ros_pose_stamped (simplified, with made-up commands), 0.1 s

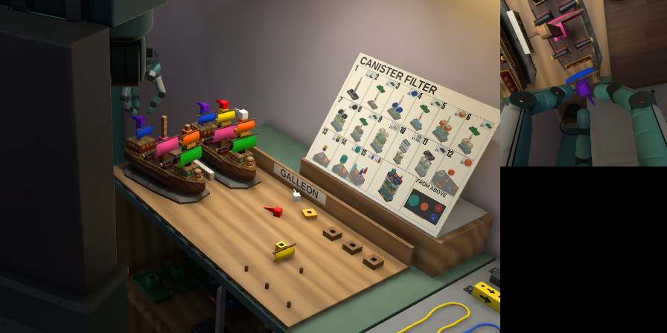R 584 258 991, -1 0 -100, -33 95 1, 31, tips 0 -24 152, 21 12 152, -21 12 152. Base. Camera -795 -590 1705, 82 32 -48, 39 -92 6
pose: {position: {x: 0.5840, y: 0.2581, z: 0.9910}, orientation: {x: 0.165, y: -0.986, z: -0.003, w: 0.002}}
gripper: {position: 0.0314}
thumb: {thumb_x: 0.0000, thumb_y: -0.0241, thumb_z: 0.1522}
index: {index_x: 0.0209, index_y: 0.0121, index_z: 0.1519}
middle: {middle_x: -0.0205, middle_y: 0.0118, middle_z: 0.1522}
base: {forward: 0.0000, left: 0.0000, turn_left: 0.000}

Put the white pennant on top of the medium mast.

pose: {position: {x: 0.5840, y: 0.2582, z: 0.9969}, orientation: {x: 0.165, y: -0.986, z: -0.002, w: 0.003}}
gripper: {position: 0.0327}
thumb: {thumb_x: 0.0000, thumb_y: -0.0250, thumb_z: 0.1521}
index: {index_x: 0.0215, index_y: 0.0121, index_z: 0.1521}
middle: {middle_x: -0.0208, middle_y: 0.0123, middle_z: 0.1523}
base: {forward: -0.0002, left: 0.0000, turn_left: 0.000}
